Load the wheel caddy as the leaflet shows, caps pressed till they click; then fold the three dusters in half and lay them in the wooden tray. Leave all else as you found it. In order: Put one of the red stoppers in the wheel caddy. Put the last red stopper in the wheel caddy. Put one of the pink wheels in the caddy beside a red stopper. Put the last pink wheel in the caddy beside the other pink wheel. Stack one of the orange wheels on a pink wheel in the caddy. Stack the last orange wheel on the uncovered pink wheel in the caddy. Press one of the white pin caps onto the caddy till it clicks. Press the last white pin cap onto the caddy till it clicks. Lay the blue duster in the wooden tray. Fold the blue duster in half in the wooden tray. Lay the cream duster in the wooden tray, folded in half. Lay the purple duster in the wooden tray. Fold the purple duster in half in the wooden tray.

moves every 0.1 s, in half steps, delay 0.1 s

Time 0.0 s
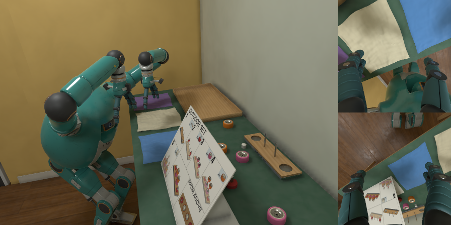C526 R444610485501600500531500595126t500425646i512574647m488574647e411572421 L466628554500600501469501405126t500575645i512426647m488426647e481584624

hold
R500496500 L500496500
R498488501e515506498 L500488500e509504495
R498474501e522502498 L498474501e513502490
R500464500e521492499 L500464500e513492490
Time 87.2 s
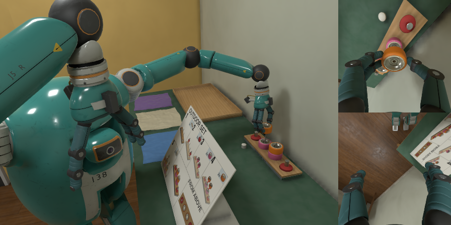C526 R470565341501600500556499583126t500425646i512574647m488574647e421541295 L595638482511599487576500565049t500534645i512468647m488467647e520563514

hold
hold
L499504501
L501508501
L501510501
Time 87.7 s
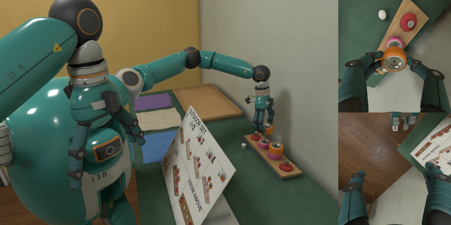C526 R470565341501600500556499583126t500425646i512574647m488574647e421541295 L595638481512598487576500565049t500534645i512468647m488467647e520564513

L500512500
L500516500
L500516500
L499516501
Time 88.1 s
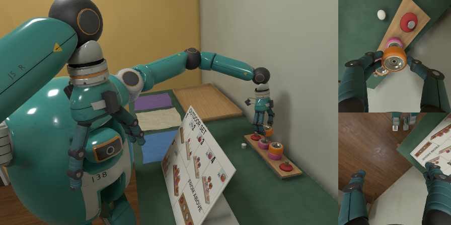C526 R470565341501600500556499583126t500425646i512574647m488574647e421541295 L595640481511598487576500565049t500534645i512468647m488467647e520565513

L499514501
L499514501
L499516501
L499516501
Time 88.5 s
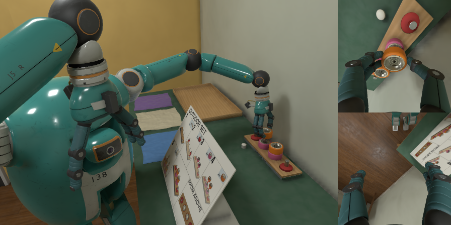C526 R470565341501600500556499583126t500425646i512574647m488574647e421541295 L595644481512598487576500565049t500534645i512468647m488467647e521566513

L500516503
L500516503e504500496
L499516501
L500514500
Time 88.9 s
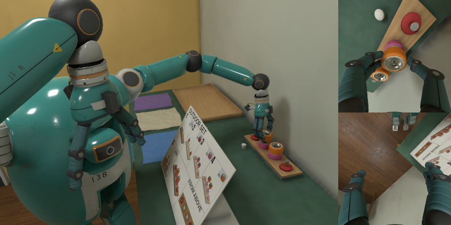C526 R470565341501600500556499583126t500425646i512574647m488574647e421541295 L595647481511598487576500565049t500533645i512468647m488467647e521567512

L499512501
L499508501
L499506501
hold
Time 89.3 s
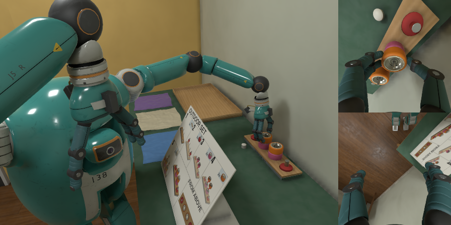C526 R470565341501600500556499583126t500425646i512574647m488574647e421541295 L595649481512598487576500565049t500533645i512468647m488467647e522568512

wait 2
Lt500495499i500503499m500504499
Lt500499500i500501500m500501500
Lt500502500i500498500m500498500
Lt500503500i500497500m500497500
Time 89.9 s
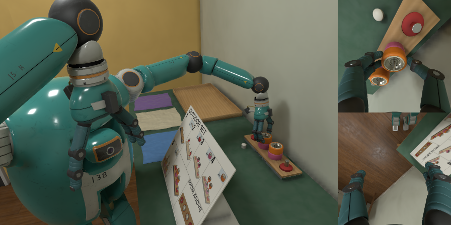C526 R470565341501600500556499583126t500425646i512574647m488574647e421541295 L595650481512598487576500565050t500534645i512468647m488466647e522568512

Lt500504500i500496500m500496500
Lt500508500i500491500m500492500
Lt500508500i500491500
hold
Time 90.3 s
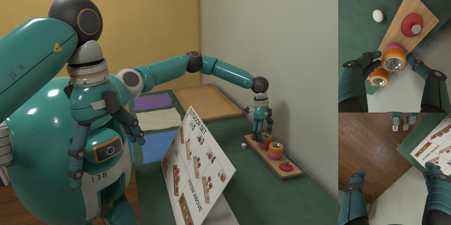C526 R470565341501600500556499583126t500425646i512574647m488574647e421541295 L594650482511599487576500565058t500538645i512464647m488462647e521568512

L501500499
hold
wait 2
L500480500t500499500i500501500
L500460500
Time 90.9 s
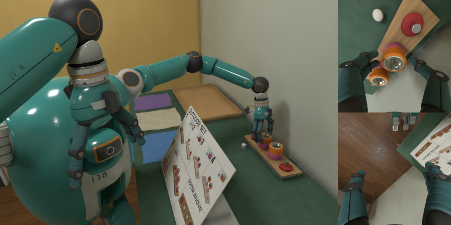C526 R470565341501600500556499583126t500425646i512574647m488574647e421541295 L595650481511598487576500565070t500544645i512457647m488457647e522568512

L500444500t500496500i500503500m500503500
L499444501500498500500t500497500i500503500
L494462503500488500500t500497500i500502500m500502500
L487488505499480501500t500494500i500505500m500505500
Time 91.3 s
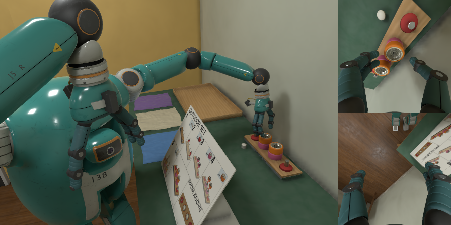C526 R470565341501600500556499583126t500425646i512574647m488574647e421541295 L595640481512598487576499565066t500542645i512459647m488459647e520563513

L478502507499474501500t500499500i500501500m500501500
L469502510500472500500t500495500i500504500m500504500
L462502512500474500500t500499500i500501500m500501500
L461502513499474501500t500495500i500504500m500504500
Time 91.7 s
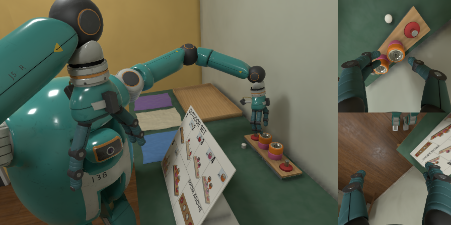C526 R470565341501600500556499583126t500425646i512574647m488574647e421541295 L590638483514598489563500578060t500538645i512462647m488461647e516559517

L461504513499474501500t500499500i500501500m500501500
L464504513500474500500t500496499i500504499m500504499
L468508511501474501500t500499500i500503500m500503500
L472516510500474503500t500497500i500502500
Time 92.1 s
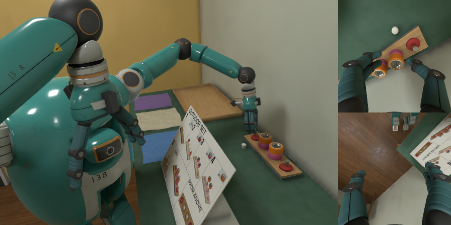C526 R470565341501600500556499583126t500425646i512574647m488574647e421541295 L582639486516598492547500588054t500535645i512464647m488464647e511554521

L476532508499474501500t500494500i500504500m500504500
L478544509500474500500t500496500i500505500m500505500
L481550509500476500500t500501500i500501500m500501500
L486548506500480500500t500497500i500503500m500503500
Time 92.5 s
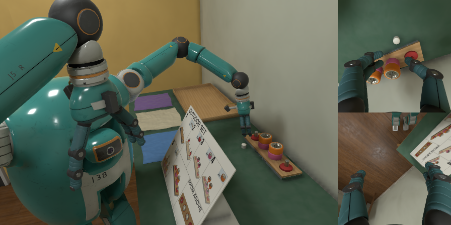C526 R470565341501600500556499583126t500425646i512574647m488574647e421541295 L577645488517598495528500596045t500530645i512468646m488468647e509553522

L490538505500486500500t500499500i500503500m500503500
L493526502499490501500t500497500i500502500
L497512500t500494499i500505499m500505499
Lt500500501i500501500m500501500
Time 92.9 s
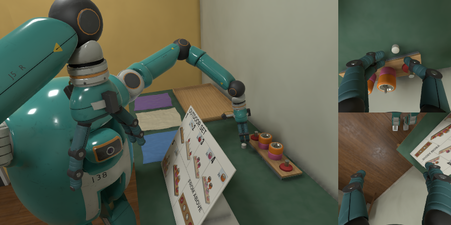C526 R470565341501600500556499583126t500425646i512574647m488574647e421541295 L574653489517598497517500599041t500529645i512471646m488471647e510555522

Lt500501500
hold
L500500500t500501500
L499504501
L499512504m500501500
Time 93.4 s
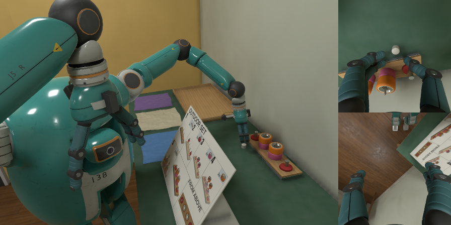C526 R470565341501600500556499583126t500425646i512574647m488574647e421541295 L574654489517599497517500599039t500529645i512473646m488473647e510556522

L499520504t500496499i500503499m500503499
L500526506t500498500i500502500m500502500
L499530504t500498500m500502500
L499530501i500502501
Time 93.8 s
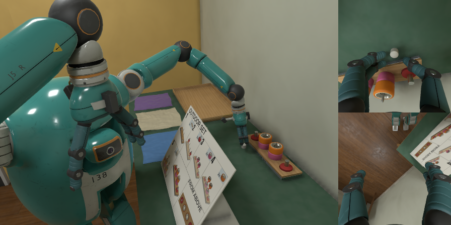C526 R470565341501600500556499583126t500425646i512574647m488574647e421541295 L574657490517599497517500599035t500526645i512474646m488474646e511557522

L500526500t500498500i500501500m500502500
L500522500t500499500i500502500m500501500
L500516500t500497500m500502500
L501510501t500501500i500499500m500499500
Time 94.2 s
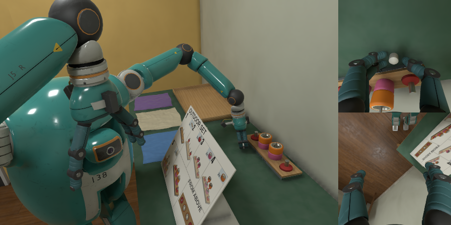C526 R470565341501600500556499583126t500425646i512574647m488574647e421541295 L574663490517599497517500599032t500525645i512476646m488476646e512560521

Lt500500501i500500501m500500501
Lt500501500m500499500
Li500501501
L500504500
L500504500501500499500t500496500i500504500m500505500
Li500505500
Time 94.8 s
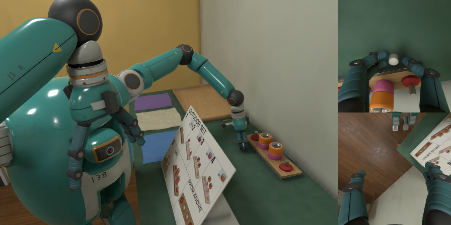C526 R470565341501600500556499583126t500425646i512574647m488574647e421541295 L574664490517599496517501599032t500525645i512476646m488476646e513561521

Lt500496500
Lt500495500i500505500m500505500
Lm500505500
Lt500496500i500505500m500505500
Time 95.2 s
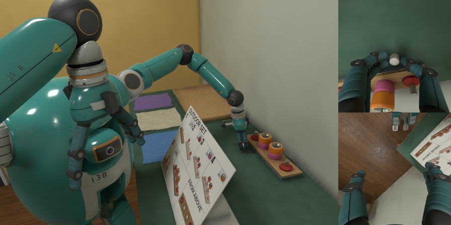C526 R470565341501600500556499583126t500425646i512574647m488574647e421541295 L574664489517598497517501599024t500521645i512478647m488481647e513561521

Lt500496500i500501500m500505500
Lt500501500m500502500
Lt500496499i500504499m500504499
Lt500492497i500509498m500507497
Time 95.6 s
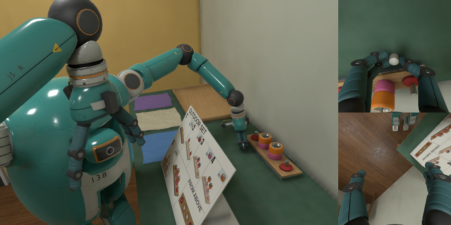C526 R470565341501600500556499583126t500425646i512574647m488574647e421541295 L574664489517598496517501599019t500517646i512478647m488484647e513561521

Lt500487495i500512497m500510496
Li500510497m500510496
Lt500489496i500507498m500512496
Li500504499m500514495
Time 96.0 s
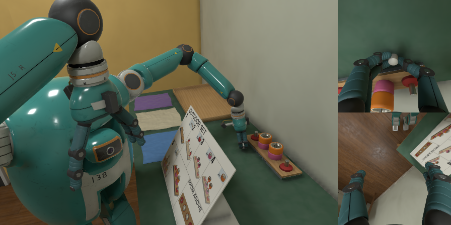C526 R470565341501600500556499583126t500425646i512574647m488574647e421541295 L574664490517598497517500599012t500514644i512486645m488484647e513561521

hold
L500500500
L500486500
L500466500
L501444499
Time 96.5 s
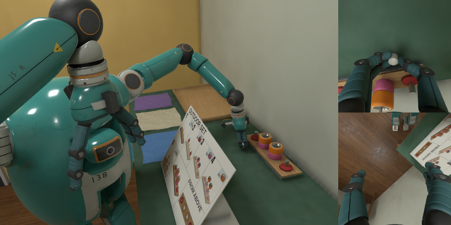C526 R470565341501600500556499583126t500425646i512574647m488574647e421541295 L574662490517598497517500599012t500514645i512487645m488484647e512560521

L500434497500502500500
L504434490500510500500
L508440483500520500500
L514446472501526501500
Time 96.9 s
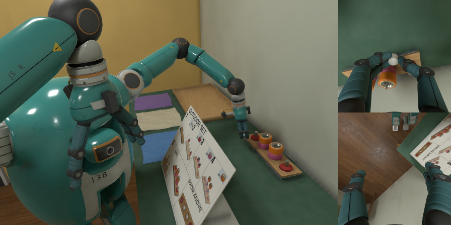C526 R470564341501600500556499583126t500425646i512574647m488574647e421541295 L574649488517598496521500598012t500514645i512487645m488484647e509554522

L521450465500528500500
L525458458500528500500
L528466455500526500500
L529478456500526500500
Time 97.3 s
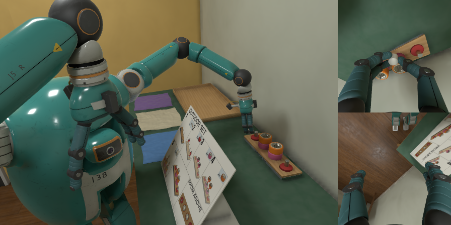C526 R470565341501600500556499583126t500425646i512574647m488574647e421541295 L579638481516598493541500591012t500514645i512487645m488484647e510553521

L531488460500526500500
L535492462500528500500
L538496462500526500500e535526467
L544496461501526499500e538526462
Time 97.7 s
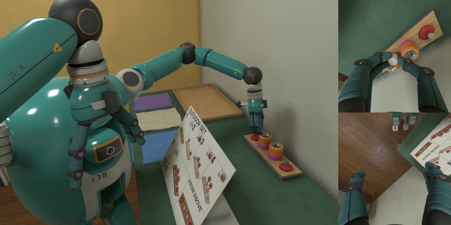C526 R470565341501600500556499583126t500425646i512574647m488574647e421541295 L586636472514599490558500581012t500514645i512487645m488484647e516559517

L548496463500526497500e538528459
L544502467500524500500e534528458
L540496474500520500500
L529500480501514499500
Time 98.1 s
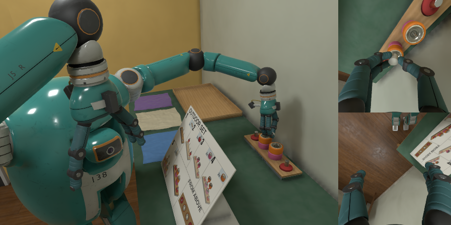C526 R470564341501600500556499583126t500425646i512574647m488574647e421541295 L596635464512599487572501569012t500514645i512487645m488484647e524565508

L518502486501508499500
L511500494
L504500498499502499500
L500500500
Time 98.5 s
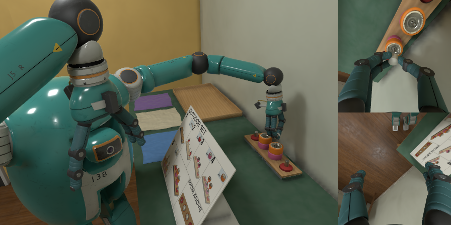C526 R470565341501600500556499583126t500425646i512574647m488574647e421541296 L599635462511599487576500565012t500514645i512487645m488484647e527567503

L500500500500500500500
L500500500
hold
L500502500
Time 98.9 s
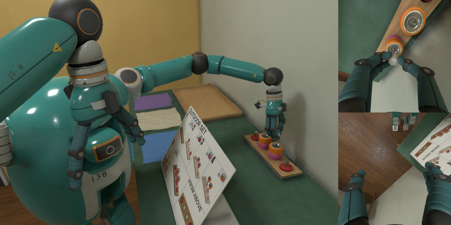C526 R470565341501600500556499583126t500425646i512574647m488574647e421541296 L599636462511598487576500565012t500514645i512487645m488484647e527567503

L500504500
L500508500
L501510501
L503512500
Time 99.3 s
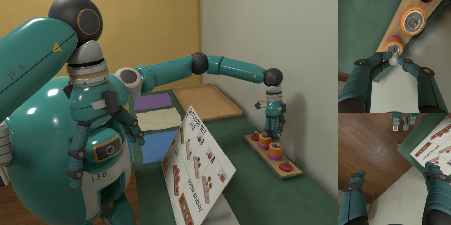C526 R470565341501600500556499583126t500425646i512574647m488574647e421541296 L599637462511598487576500565012t500514645i512487645m488484647e527568503

L501512499
L500512500
L500512500
L500510500
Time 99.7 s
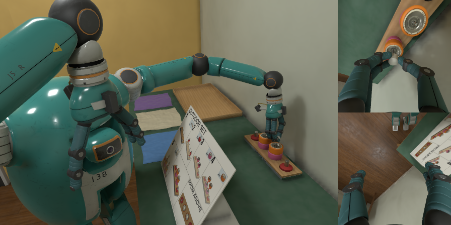C526 R470565341501600500556499583126t500425646i512574647m488574647e421541296 L600639462511598487576500565012t500514645i512487645m488484647e528569502

L500510500
L500510500
L500512500
L500510500
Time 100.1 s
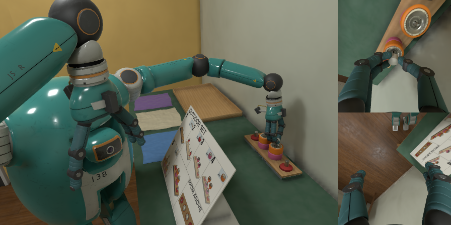C526 R470565341501600500556499583126t500425646i512574647m488574647e421541296 L600641462511598487576500565012t500514645i512487645m488484647e528570502

L500508500
L500506500
L500504500
L500502500
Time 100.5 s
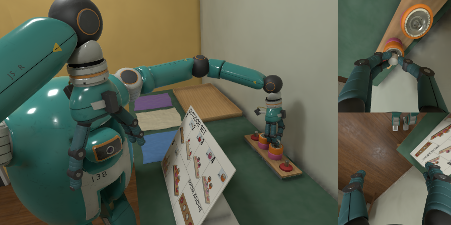C526 R470565341501600500556499583126t500425646i512574647m488574647e421541296 L599643462511598487576500565012t500514645i512487645m488484647e528571502

hold
hold
L500502500t500488495i500506498m500516494
L500504500t500480490i500512495m500522490
L500506500t500478489i500513494m500524489
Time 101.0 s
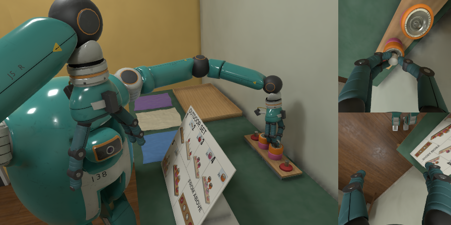C526 R470565341501600500556499583126t500425646i512574647m488574647e421541296 L599643462511598487576500565012t500514645i512487645m488484647e528571502

L500508500t500477489i500513495m500524489
L500510500
L500512500m500524489
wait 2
L500514500t500476487i500514494m500526488
Lt500475487
L500516500
L500518500
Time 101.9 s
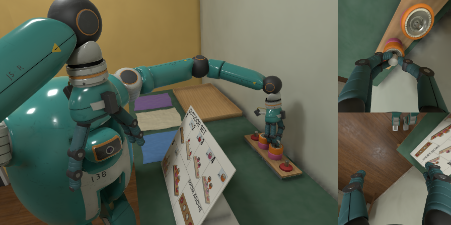C526 R470565341501600500556499583126t500425646i512574647m488574647e421541296 L599644462512598486576500565010t500513644i512488644m488485646e528571502

L500520500
L500522500
L501524499
L501526499t500474485i500515493m500524489
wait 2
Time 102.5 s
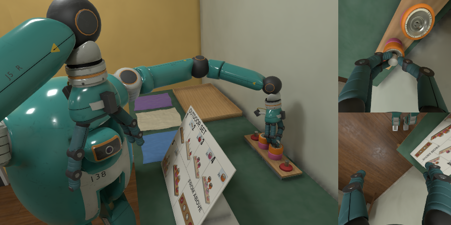C526 R469565341501600500556499583126t500425646i512574647m488574647e421541296 L599644462512598486576500565010t500513644i512488644m488485646e528571502

hold
L501524499
L501526499
L501528499
L501530499
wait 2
L501524499t500480490i500512496m500521492
L501520499t500486494i500508498m500516495
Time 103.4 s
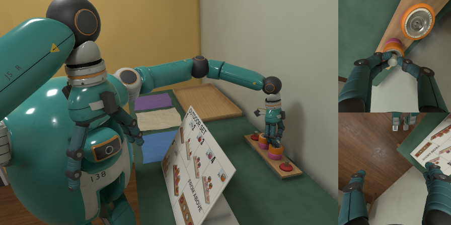C526 R469565341501600500556499583126t500425646i512574647m488574647e421541296 L600644462512598486576500565010t500512643i512487644m488484646e528572502

L501514499t500491497i500504500m500513497
L501510499t500493498i500502500m500511497
L501506499t500495499i500501501m500509498
L501502499t500496499i500500501m500508498
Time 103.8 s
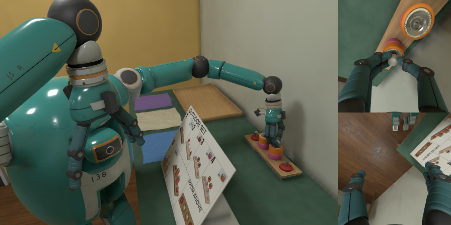C526 R470565341501600500556499583126t500425646i512574647m488574647e421541296 L600644462511598486576500565012t500513644i512486645m488483647e528571502

L501502499t500497499i500499500m500507498
Li500499500m500507498
Lt500498499m500506498
Li500499501m500506499
Lm500505499
L501502499t500498500
L500500500
L500500500
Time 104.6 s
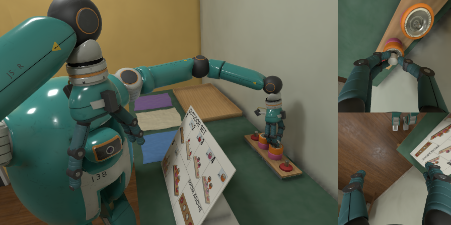C526 R470564341501600500556499583126t500425646i512574647m488574647e421541296 L600644462511598487576500565014t500515645i512484646m488483647e528571502

L500498500m500504499
Li500501499
L500496500
hold
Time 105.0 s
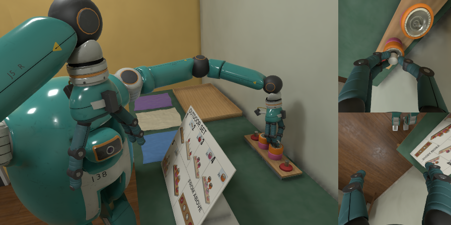C526 R470564341501600500556499583126t500425646i512574647m488574647e421541296 L600643462511598487576500565015t500515645i512484646m488483647e528571502

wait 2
Lt500498499m500502499
Lt500499500m500501500
Lt500501500i500499500m500499500
Lt500502500i500498500m500498500
L500502500t500504500i500496500m500496500
Lt500505500i500495500m500495500
Lt500508500i500493501m500494500
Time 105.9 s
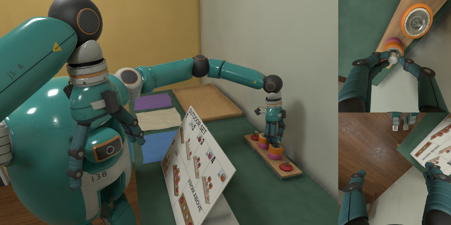C526 R470564341501600500556499583126t500425646i512574647m488574647e421541296 L600643462511598487576500565020t500518646i512481646m488481647e528571502

Li500496501m500496499
hold
hold
hold
hold
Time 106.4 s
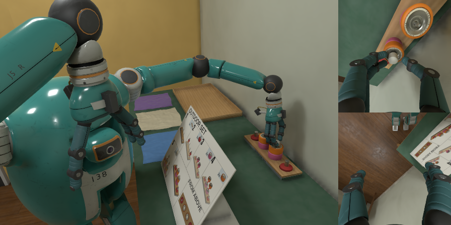C526 R470565341501600500556499583126t500425646i512574647m488574647e421541296 L600643462511598487576500565031t500525646i512476647m488476647e528571502

L499480501t500501500i500499500m500499500
L496460504
L491456510t500501500
L479470516i500499500
